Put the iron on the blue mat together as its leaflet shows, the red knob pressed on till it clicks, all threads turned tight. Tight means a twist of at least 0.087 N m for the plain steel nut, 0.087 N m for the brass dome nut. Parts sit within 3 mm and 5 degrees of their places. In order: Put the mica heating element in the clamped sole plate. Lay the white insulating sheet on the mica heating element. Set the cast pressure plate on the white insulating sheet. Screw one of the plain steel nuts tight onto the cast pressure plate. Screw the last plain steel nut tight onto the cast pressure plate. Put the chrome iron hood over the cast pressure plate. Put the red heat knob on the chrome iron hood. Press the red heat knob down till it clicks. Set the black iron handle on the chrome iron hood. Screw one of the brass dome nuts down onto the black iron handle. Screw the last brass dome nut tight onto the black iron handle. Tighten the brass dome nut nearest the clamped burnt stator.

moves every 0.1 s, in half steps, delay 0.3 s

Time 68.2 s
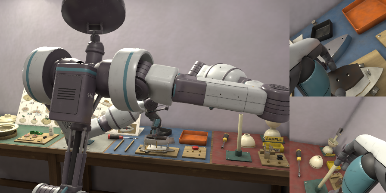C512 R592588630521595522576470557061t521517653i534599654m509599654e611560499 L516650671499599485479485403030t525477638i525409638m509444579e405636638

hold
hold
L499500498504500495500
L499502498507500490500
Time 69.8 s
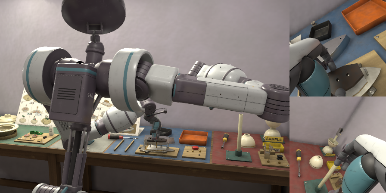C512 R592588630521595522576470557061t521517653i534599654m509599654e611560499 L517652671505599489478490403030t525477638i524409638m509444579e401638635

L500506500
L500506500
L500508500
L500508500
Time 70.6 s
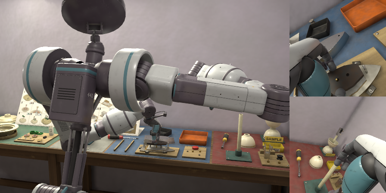C512 R592588630521595522576470557061t521517653i534599654m509599654e611560499 L517657671505599489478490403030t525477638i524409638m509444579e400640634

L500508500
L500508500
L501508498
L501508498
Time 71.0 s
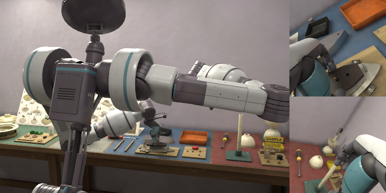C512 R592588630521595522576470557061t521517653i534599654m509599654e611560499 L517659671505599489478490403030t525477638i524409638m509444579e399640633

L500508500
L500508500e493498502
L500508500
L500506500
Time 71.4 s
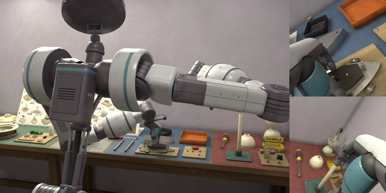C512 R592588630521595522576470557061t521517653i534599654m509599654e611560499 L517661671505599489478490403030t525477638i524409638m509444579e399641632

L499508498
L500498500
hold
hold
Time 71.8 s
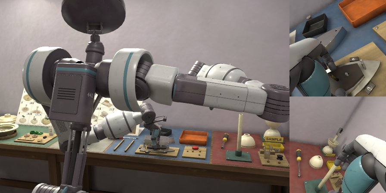C512 R592588630521595522576470557061t521517653i534599654m509599654e611560499 L517663671505599489478490403030t525477638i524409638m509444579e398641632

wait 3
L500500500t501477492i503518494
Lt500490497i501508498
L498500499t500500501i500500501
Lt500501502i500499502
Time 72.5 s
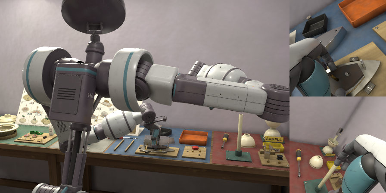C512 R592588630521595522576470557061t521517653i534599654m509599654e611560499 L517663671505599489478490403030t525477638i524408638m509444579e398641632

Li500499502
Lt498501502i499499503
Lt498503505i499498505
Lt495504508i498497508
Lt498504507i498496508
Lt500501503i498495506
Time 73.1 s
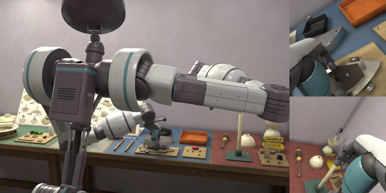C512 R592588630521595522576470557061t521517653i534599654m509599654e611560499 L517663671505599489478490403032t524478640i524407640m509444579e398641632

L498512499i498493504
L498502499
L497486503t501500499i498492503
L498462508i499496500m500500501
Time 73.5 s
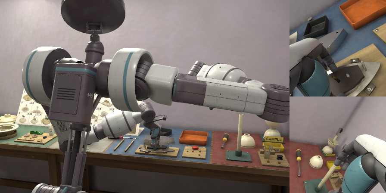C512 R592588630521595522576470557061t521517653i534599654m509599654e611560499 L517661671506599490478492403035t522482647i523408647m509444579e398640632

L500438508t500501499i500500498m500501506
L498442506i500501497m500500507
L499456504t499501499i500500498m500500507e506482521
L499476504t499501499m500500507e502488515
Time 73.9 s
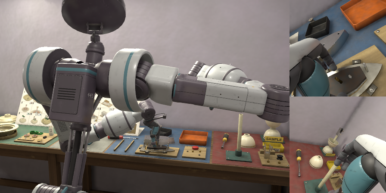C512 R592588630521595522576470557061t521517653i534599654m509599654e611560499 L516654672505599489478490403038t523482646i522401649m509444580e400639635

Lm500501506
L500500500m500501505
Lm500501503
hold
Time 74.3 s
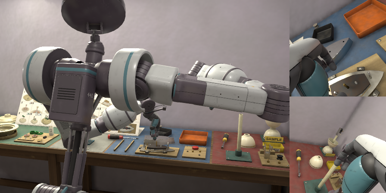C512 R592588630521595522576470557061t521517653i534599654m509599654e611560499 L516648672505599489478490403039t522482645i522401647m509445588e401637637

Rt500498501i499503501m500497499
Rt500489502i496512502m499480489
Rt500479501i493521501m498465470
Rt501474498i491523498m499462450
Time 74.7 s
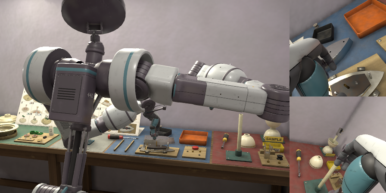C512 R592588630521595522576470557062t521516653i533601655m509597654e611560499 L516647672505599489478490403039t522483645i522401647m509446592e401636638

Rt500479497i492519496m501476456
Ri494510497m502490473
Rt500495499m501496489
Ri499501500m500499493
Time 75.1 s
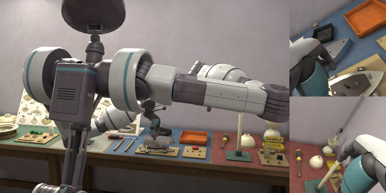C512 R592588630521595522576470557082t521489652i523627653m508556603e611560499 L516648672505599489478490403039t522483645i522401647m509446592e401636638

hold
hold
R493520508500498500500t500501500i500499500m500500499 L498478501505500497500
R487542517498496501500t500504501i500496501 L494452505510500495500
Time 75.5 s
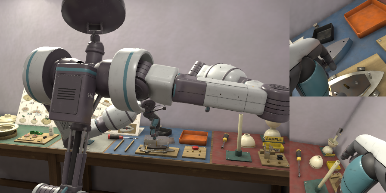C512 R592588630521595522576470557085t521486652i522630653m508554594e611560499 L516648672505599489478490403039t522483645i522401647m509446592e401636638

R480566525498494501500t500507501i500494501 L483430516515500492500
R475580534497492503500t500509501i500493500 L470422531519500493500
R472590538494490505500t500511500i500494499 L454428549518500495500e455472533
R472594538492490506500t500511500i500493499 L442438562518500497500e442468533
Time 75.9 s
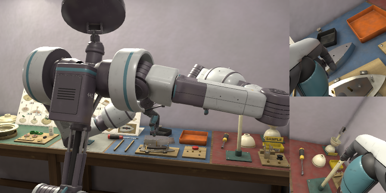C512 R589599634519596522574472560075t521492653i522620656m508554593e611567502 L513636675510600498478500402039t522483645i522401647m509446592e400635639

R472594538487492509500t500511500i500492499 L438442569516500496500e438470527
R474594538486492511500t500511500i500491500 L438444569516500496500e437472521
R477594535486494512500t500510498i499489497 L438446569516500496500e436470519
R481592528486494511500t501511491i501489491 L438448569516500496500e437470517
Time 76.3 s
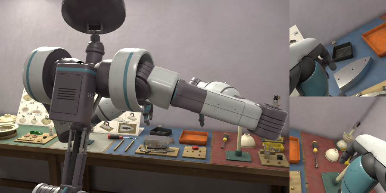C512 R583619643512598515572481567057t522505653i522611655m508554593e608582510 L501622689513599511478513403039t522483645i522401647m509446592e389629646

R487582521487496509500t502511485i502489486 L435450571515500498500e437470515
R492572514492498506500t502510482i503491483 L435452571515500498500e440470513
R493564508494498505500t501507488i502491489 L435450572513500500500e442468512
R497564503494498505500t501507494i502491495 L435454572511500499500e445466511
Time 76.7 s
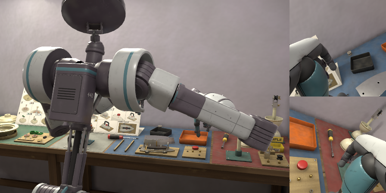C512 R579636648504600506570493571037t523518646i523597646m508554593e604594518 L490612703514597521478523405039t522483645i522401647m509446592e375622650

R499564502497498503500t500509498i501490499 L436454575510500501500
R500568500497498503500t500509499i501489500 L434460574508500502500
R500558500498500501500i501495500e492514500 L434460576508500502500
R500544500498500501500t500505500i500495500 L434462576508500502500
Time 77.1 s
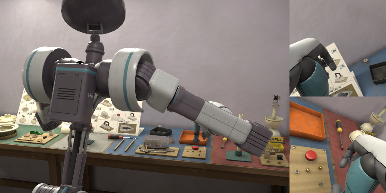C512 R578653649501600502569498573019t524529633i525584635m508554593e601600519 L474601721514595529478532408039t522483645i522401647m509446592e363615653

R500526500t500506500i500497500 L431464578506500502500
Rt501502498i501492497m500500498 L432466576503500503500e462462508
Rt500497500i500499500m500501500 L434464576505500504500e466460511
Rt500499500 L439466572505500504500e472466509
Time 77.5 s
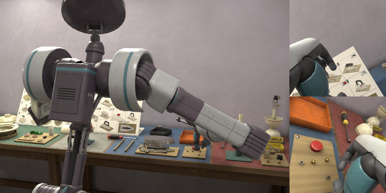C512 R578661649500600500569500573009t524537633i526578635m508554593e600602519 L459593738512594533477535409039t522483645i522401647m509446592e354607654

Rt500502501m500500501 L450476556e482476505
L465478540e488480505
Rt501508497i502492496m500500498 L482492520501500502500
Rt500502500i500500499m500500499
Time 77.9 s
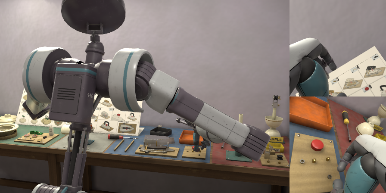C512 R578660649500600500569500573009t524536633i526577635m508555593e600602519 L448586751510593535476537410039t522483645i522401647m509446592e348600656

Ri500501500
Rm500500501 L502500501
R500500500500498500500
R499506502500486500500
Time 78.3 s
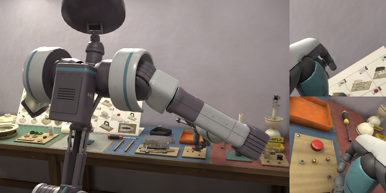C512 R578660649500600500569500573005t525540633i527576634m508554592e600602519 L446585754509593536476537410039t522483645i522401647m509446592e347598656

R499510504500472500500
R498512506500466500500
R500514506500464500500
R500516506499464502500
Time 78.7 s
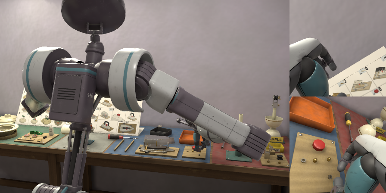C512 R578662650500600500558500581006t525540633i527577635m508554593e600601518 L446585754509593536476537410039t522483645i522401647m509446592e347598657

R498514506501464502500
R500512506502464501500
R498514506502466501500
R499522504499476502500
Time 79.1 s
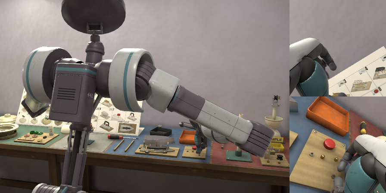C512 R578665651500600500537500593006t525540633i527577635m508554593e602597516 L446585754509593536476537410039t522483645i522401647m509446592e347598657

R499526502499486502500
R499516502
R500506500
Ri499501501
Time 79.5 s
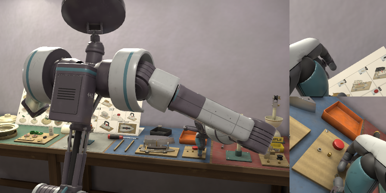C512 R577669652500600500519500598006t525540633i527577635m508554593e603595516 L446585754509593536476537410039t522483645i522401647m509446592e347598657

hold
Rt500503500i500500501
Rt499505500i500497501 L500500500
hold
Rt500504500i500496501
Rt500503500i500496501
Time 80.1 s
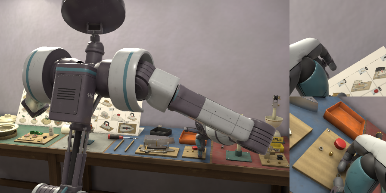C512 R578669652500600500518500598003t524542633i527576634m508554593e603595516 L446585754509593536476537410039t522483645i522401647m509446592e347598657

Rt500503500i500496501
R499502498t500503500i500496501
Rt500499500i500501500
Rt501501499i501499499m500500498
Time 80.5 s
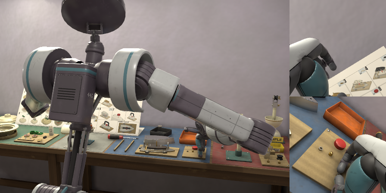C512 R578669652500600500519500598000t524546633i527572635m508554593e603595516 L446585754509593536476537410039t522483645i522401647m509446592e347598656

Rm500499496
R500502500i500497499
Rt500502499m500500496
Rm500500496
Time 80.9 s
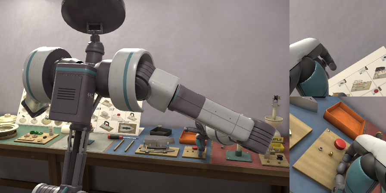C512 R578669652500600500519500598000t524546633i528571635m508554591e603595516 L446585754509593536476537410039t522483645i522401647m509446592e347598657

hold
Rm500501497
hold
hold
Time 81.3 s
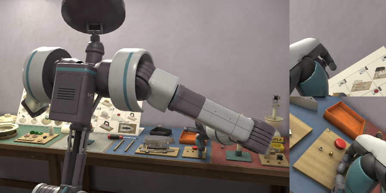C512 R577669652500600500519500598000t524546633i527571635m508554586e603595516 L446585754509593536476537410039t522483645i522401647m509446592e347598657

R500500500
R500498500
hold
R500496500
R500494500
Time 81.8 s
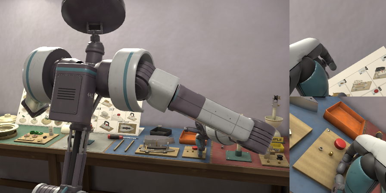C512 R577669652500600500519500598000t524546633i527571635m508555584e603595516 L446585754509593536476537410039t522483645i522401647m509446592e347598657

R500486500
R500480500
R502470501502500499500
R500458500
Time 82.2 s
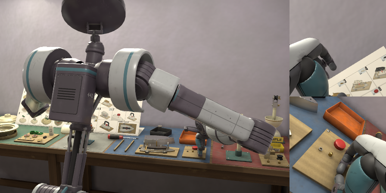C512 R577667652500600500519500598000t524546633i527571635m508555584e603595516 L446585754509593536476537410039t522483645i522401647m509446592e347598657

R496436501506500495500t500501500m500499501
R489418503510500495500
R460424509514500494500
R428442516519502493500
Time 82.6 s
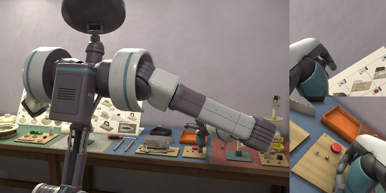C512 R577658652502600503519497598000t524546633i527570635m508555584e605591515 L446585754509593536476537410039t522483645i522401647m509446592e347598657

R406468522518502495500e483544522
R398482526518502495500e475558534
R395492529516500496500
R393496529511500499500
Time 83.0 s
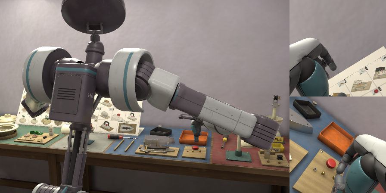C512 R564645656506599515519484597000t524546633i527570635m508554585e604594516 L446585754509593536476537410039t522483645i522401647m509446592e347598656

R395498529504502501500t500503499
R397502532497502503500t500502499i500499500
R397508532493502504500e449560589
R399510533488502507500e447550595
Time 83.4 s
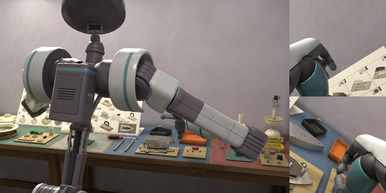C512 R542643662508597523520476595000t524546633i527570635m508554585e595610527 L446585754509593536476537410039t522483645i522401647m509446592e347598657

R405514532483500508500e441544593
R414520529481500507500e441538587
R436532521484502506500t501502499e452528563
R459542513484502504500
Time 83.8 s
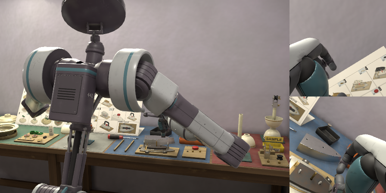C512 R522645668504599516522484596000t524546633i527570635m508554585e583622547 L446585754509593536476537410039t522483645i522401647m509446592e347598657

R481542509489500503500
R493540502491500502500
R500524500494500500500
R502508501
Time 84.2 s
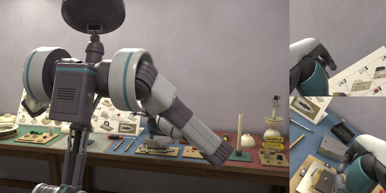C512 R510652672501600503524497597000t524546633i527570635m508554585e575627557 L446585754509593536476537410039t522483645i522401647m509446592e347598657

hold
hold
R500500500
R499504502
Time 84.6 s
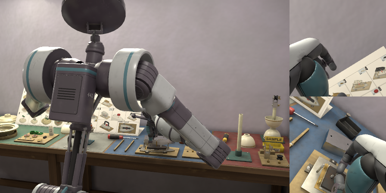C512 R509657672500600500523500597000t524546633i527570635m508554585e574627558 L446585754509593536476537410039t522483645i522401647m509446592e347598657

R497508503
R497510503
R497508503
R497508503
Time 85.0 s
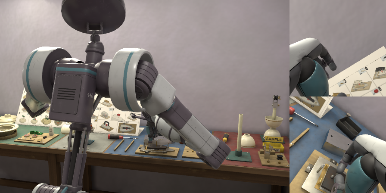C512 R509658673500600500523500597000t524546633i527570635m508554585e574628558 L446585754509593536476537410039t522483645i522401647m509446592e347598656

R497508503
R499508504
R499506502502500501500
R500504500
